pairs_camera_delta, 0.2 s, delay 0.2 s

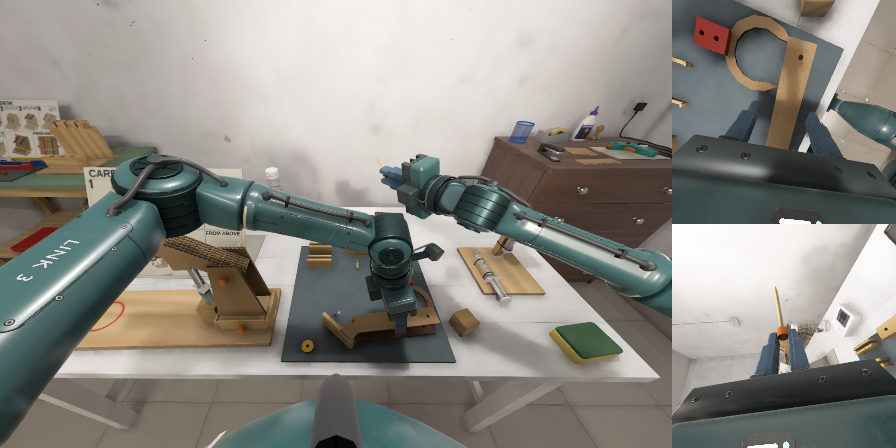R 114 -108 501, -51 -40 76, 26 77 58, 14. L 120 178 462, 20 75 63, 12 62 -77, 65. Base. Head 0 38. Camera 510, 0 -79 -62

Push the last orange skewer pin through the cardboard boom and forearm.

R: position x=+0 y=+0 z=+0 rotation rx=-0.1 ry=+0.0 rz=+0.1 grip=-14 | L: position x=-1 y=+12 z=+7 rotation rx=-0.5 ry=+0.0 rz=+0.0
